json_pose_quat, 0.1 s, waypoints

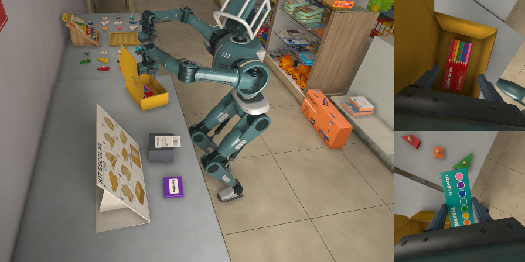R 448 -392 173, 8 -15 -99, -85 -53 1, 56. L 492 -138 111, 6 -25 -97, -97 -24 0, 90. Base. Camera 691 1279 972, -26 -71 -65, -95 29 7
{"right": {"position": [0.448, -0.392, 0.173], "rotation": [0.046, 0.871, -0.484, 0.073], "gripper": 0.056}, "left": {"position": [0.492, -0.138, 0.111], "rotation": [0.080, 0.779, -0.613, 0.104], "gripper": 0.090}, "base": [0.000, 0.000, 0.000]}

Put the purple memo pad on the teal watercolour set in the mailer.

{"right": {"position": [0.448, -0.391, 0.174], "rotation": [0.046, 0.872, -0.482, 0.075], "gripper": 0.053}, "left": {"position": [0.488, -0.131, 0.113], "rotation": [0.078, 0.781, -0.611, 0.104], "gripper": 0.102}}
